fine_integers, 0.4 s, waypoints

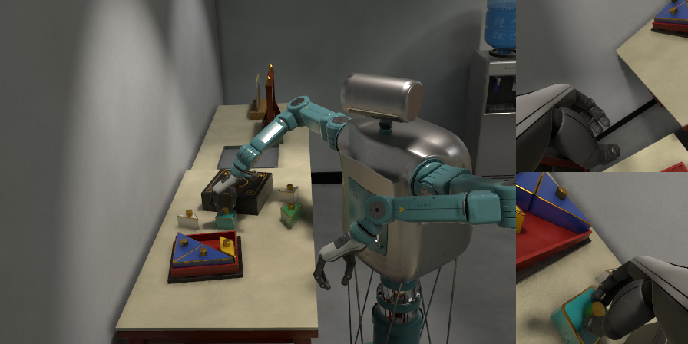R 416 -498 72, 0 0 -100, 97 -24 0, 26, tips 15 26 124, 21 67 125, 4 67 126. L 421 270 226, 0 0 -100, -94 35 0, 28, tips 15 -25 124, 21 -68 125, 4 -68 125. Base. Camera 1023 1224 1032, -36 -84 -41, -90 42 -6
41632,-49836,7158,24679,19409,61,2560,1509,2612,12423,2103,6682,12543,379,6662,12552,42126,27047,22603,-17939,25767,-38,2763,1480,-2538,12416,2108,-6803,12540,387,-6800,12521,0,0,0

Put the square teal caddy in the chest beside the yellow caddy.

41647,-49788,6648,24670,19406,78,1751,1519,2631,12431,2103,5877,12549,376,6025,12525,42120,27056,22602,-17940,25767,-39,2762,1498,-2471,12420,2155,-6790,12538,390,-6761,12517,1,-2,0
